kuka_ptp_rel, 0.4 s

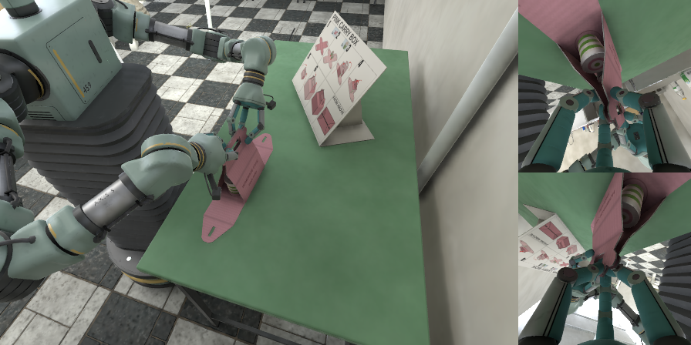R joints 64 58 -62 111 -92 66 37, 486 -150 965, 17 75 -64, -98 21 -1, 0, tips 0 -9 146, 3 6 147, -7 6 146. L joints 65 18 -57 84 -113 94 14, 512 -59 928, -17 -69 -71, 97 -24 0, 16, tips 0 18 147, 9 -8 148, -16 -9 146. Torso joints 333. Base. Camera 657 -609 1438, -12 64 -76, 99 12 -6

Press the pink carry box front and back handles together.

R: PTP_REL {A1 -0.07, A2 0.08, A3 0.01, A4 0.19, A5 -0.07, A6 -0.12, A7 0.12}
R: GRIP(37.0)
R: SET_index({index_x 0.3, index_y 0.9, index_z 0.5})
L: PTP_REL {A1 -0.10, A2 0.14, A3 0.03, A4 0.33, A5 -0.03, A6 -0.06, A7 0.16}
L: GRIP(5.0)
L: SET_thumb({thumb_x 0.0, thumb_y -18.3, thumb_z -9.4})
L: SET_index({index_x -19.3, index_y 10.6, index_z -15.5})
L: SET_middle({middle_x 21.2, middle_y 12.6, middle_z -13.1})
